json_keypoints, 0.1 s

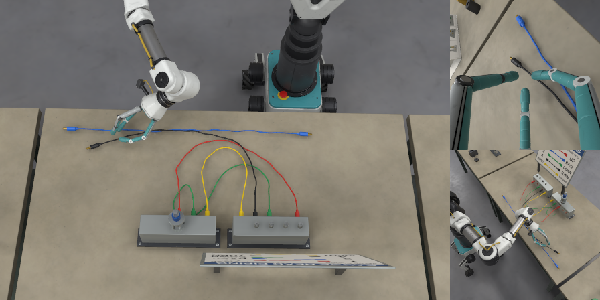R 516 -637 47, 25 -73 -64, -21 60 -77, 25, tips 0 -19 200, 16 9 200, -16 10 200. Base. Camera 1355 -315 1703, -43 1 -90, -2 100 2
{"arm": {"points": [486.0, -549.8, 124.1, 520.3, -650.7, 64.6, 510.9, -623.6, 30.1], "thumb": [0.0, -18.5, 199.7], "index": [16.4, 9.5, 199.5], "middle": [-16.3, 9.7, 199.7]}, "base": [0.0, 0.0, 0.000]}

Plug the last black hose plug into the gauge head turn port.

{"arm": {"points": [493.1, -589.4, 110.1, 534.3, -687.7, 50.7, 523.4, -661.4, 16.4], "thumb": [0.0, -18.6, 199.7], "index": [15.9, 9.5, 200.0], "middle": [-15.8, 9.0, 200.2]}}
